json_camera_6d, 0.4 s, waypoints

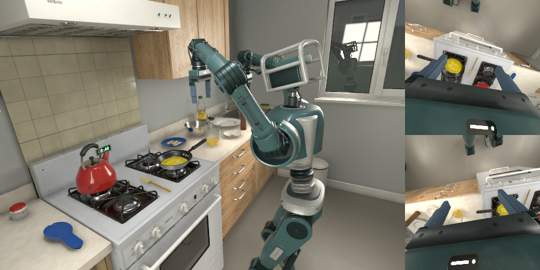R 233 -213 1289, 6 94 33, -50 32 -81, 110. L -4 -163 1024, 6 94 33, -50 32 -81, 110. Base. Camera 1574, -6 -94 -33
{"right": {"position": [0.233, -0.213, 1.289], "rotation": [0.865, 0.116, -0.488, -0.497, 0.318, -0.807], "gripper": 0.110}, "left": {"position": [-0.004, -0.163, 1.024], "rotation": [0.866, 0.115, -0.487, -0.496, 0.319, -0.807], "gripper": 0.110}, "base": [0.000, 0.000, 0.000]}

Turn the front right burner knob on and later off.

{"right": {"position": [0.233, -0.213, 1.289], "rotation": [0.865, 0.116, -0.488, -0.497, 0.318, -0.807], "gripper": 0.110}, "left": {"position": [-0.003, -0.163, 1.024], "rotation": [0.866, 0.116, -0.487, -0.496, 0.319, -0.807], "gripper": 0.110}, "base": [0.008, 0.037, -0.027]}
